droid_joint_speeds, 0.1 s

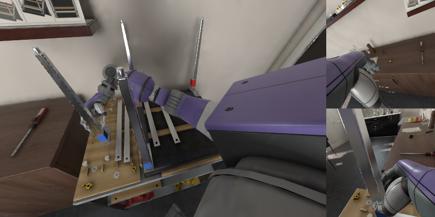R joints 79 30 -35 75 98 -89 -13, 515 -84 165, -55 37 -75, 56 83 0, 20, tips 15 29 124, 24 64 125, 6 65 125, -10 43 56. L joints 28 125 36 76 118 -89 8, 435 408 580, 0 0 -100, -100 0 0, 96, tips 15 12 123, 21 -106 124, 4 -106 125, -13 -107 122. Torso joints 383. Base. Head -50 45. Camera 154 -62 521, 45 -54 -71, -77 -64 0

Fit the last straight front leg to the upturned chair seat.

[-0.02, 0.32, 0.16, 0.20, 0.30, -0.44, -0.15, 0.94, 0.000, 0.000, 0.000, 0.000, 0.000, 0.000, 0.000, 0.000, 0.000, 0.000, 0.000, 0.000, 0.00, 0.00, 0.00, 0.00, 0.00, 0.00, 0.00, 0.00, 0.000, 0.000, 0.000, 0.000, 0.000, 0.000, 0.000, 0.000, 0.000, 0.000, 0.000, 0.000, 0.000, 0.000, 0.000, 0.00, 0.00, 0.00]
